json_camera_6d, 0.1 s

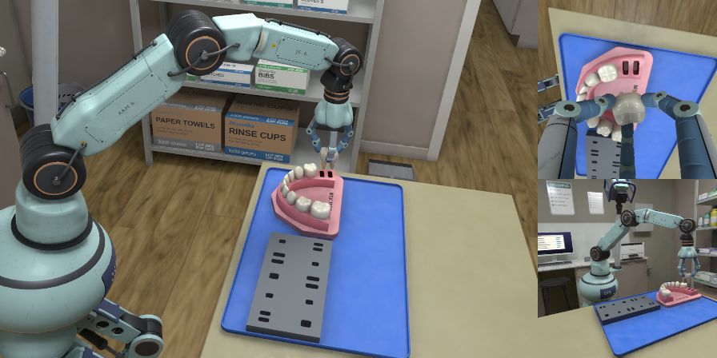R 150 -70 1398, -5 81 59, 85 34 -39, 38, tips 0 -26 146, 25 14 146, -23 13 146. Base. Camera 905, 5 -81 -59
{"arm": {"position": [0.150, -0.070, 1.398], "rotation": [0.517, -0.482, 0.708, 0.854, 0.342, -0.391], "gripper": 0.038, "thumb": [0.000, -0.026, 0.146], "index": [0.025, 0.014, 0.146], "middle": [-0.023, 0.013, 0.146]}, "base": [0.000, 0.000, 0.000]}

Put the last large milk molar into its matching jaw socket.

{"arm": {"position": [0.155, -0.079, 1.427], "rotation": [0.624, -0.439, 0.646, 0.780, 0.399, -0.483], "gripper": 0.023, "thumb": [0.000, -0.005, 0.137], "index": [-0.001, 0.000, 0.132], "middle": [0.002, -0.001, 0.132]}, "base": [0.000, 0.000, 0.000]}
